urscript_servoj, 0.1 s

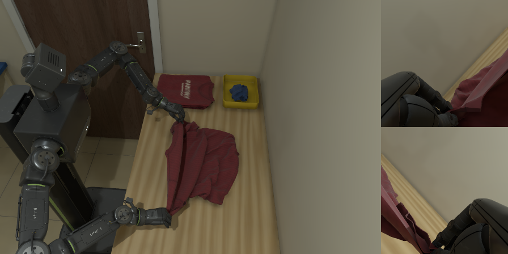R joints 50 78 -75 124 7 -33 75, 508 -265 140, 41 11 -90, 88 22 43, 0, tips 14 29 103, 18 40 105, 3 35 104, -11 38 102, -23 39 92. L joints 70 77 -97 123 2 -33 83, 512 257 140, 42 -11 -90, -87 24 -43, 0, tips 17 -39 103, 19 -48 107, 4 -37 103, -10 -38 102, -23 -40 92. Torso joints 738. Base. Camera 628 -743 1265, -4 65 -76, 100 7 1
servoj([0.8737, 1.3659, -1.3090, 2.1665, 0.1202, -0.5781, 1.3137]) # right
rq_move(255) # right
set_thumb([0.014, 0.029, 0.103]) # right
set_index([0.018, 0.040, 0.105]) # right
set_middle([0.003, 0.035, 0.104]) # right
set_ring([-0.011, 0.038, 0.102]) # right
set_little([-0.023, 0.039, 0.092]) # right
servoj([1.2300, 1.3461, -1.6989, 2.1551, 0.0315, -0.5693, 1.4508]) # left
rq_move(255) # left
set_thumb([0.017, -0.039, 0.103]) # left
set_index([0.019, -0.048, 0.107]) # left
set_middle([0.004, -0.037, 0.103]) # left
set_ring([-0.010, -0.038, 0.102]) # left
set_little([-0.023, -0.040, 0.092]) # left
set_torso([0.738])
set_base([0.000, 0.000, 0.0000])

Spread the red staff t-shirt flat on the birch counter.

servoj([0.8541, 1.3794, -1.3154, 2.1556, 0.1048, -0.5577, 1.3206]) # right
set_thumb([0.018, 0.064, 0.081]) # right
set_index([0.014, 0.016, 0.090]) # right
set_middle([0.005, 0.027, 0.098]) # right
set_ring([-0.011, 0.039, 0.102]) # right
set_little([-0.023, 0.040, 0.092]) # right
servoj([1.2076, 1.3316, -1.7025, 2.1632, 0.0147, -0.5909, 1.4660]) # left
set_thumb([0.020, -0.075, 0.076]) # left
set_index([0.014, -0.017, 0.091]) # left
set_middle([0.005, -0.031, 0.098]) # left
set_base([0.000, 0.000, 0.0001])
